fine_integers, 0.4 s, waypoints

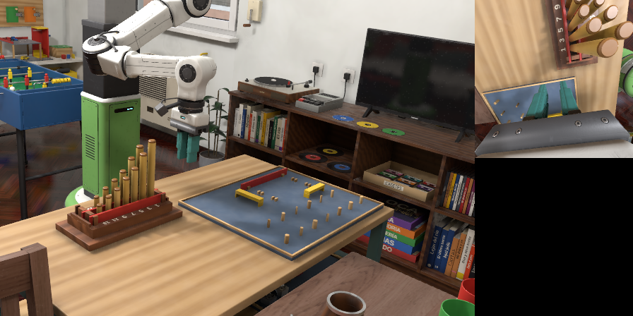R 678 -310 187, 0 -3 -100, -100 0 0, 26. Base. Camera 1621 -1225 658, -61 72 -33, 74 66 8
67808,-31024,18693,22115,-22047,358,2588,0,0,0

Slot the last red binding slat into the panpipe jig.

66506,-16788,15236,22202,-22149,198,2588,-4,0,0
